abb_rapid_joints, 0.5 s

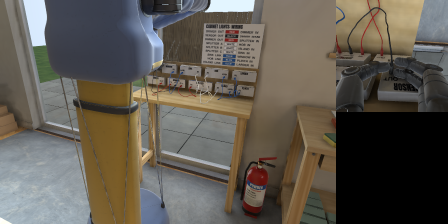R joints 94 5 -111 92 -69 -3 89, 742 140 1009, 11 -1 -99, 4 100 0, 8, tips 0 -16 159, 15 15 160, -15 14 160. Torso joints 879. Camera -963 -661 1377, 86 34 -37, 38 -93 1
MoveAbsJ [94.5,5.2,-111.3,92.0,-69.0,-2.9,88.8], vmax, fine, tool0;
g_MoveTo 7.9;
Set_thumb [0.0,-15.9,158.7];
Set_index [15.2,14.7,159.7];
Set_middle [-15.2,14.3,160.1];
Set_torso [879.0];

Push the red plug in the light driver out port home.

MoveAbsJ [95.9,6.7,-109.9,96.7,-70.7,-3.0,91.6], vmax, fine, tool0;
g_MoveTo 7.7;
Set_thumb [0.0,-15.8,158.7];
Set_index [15.2,14.6,159.8];
Set_middle [-15.2,14.8,159.4];
